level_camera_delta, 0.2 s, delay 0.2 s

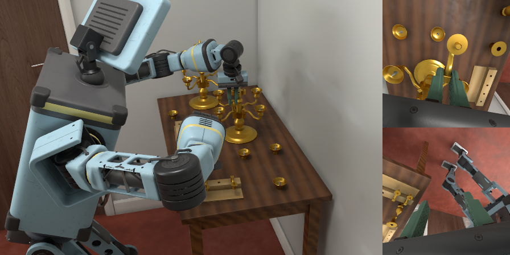R -73 802 1088, -27 95 16, -61 -4 -79, 60. L 100 810 1584, -2 100 2, -100 -2 0, 11. Base. Camera 1055, -4 50 87, 100 8 0

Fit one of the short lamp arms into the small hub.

L528474603499503499489 B500500500
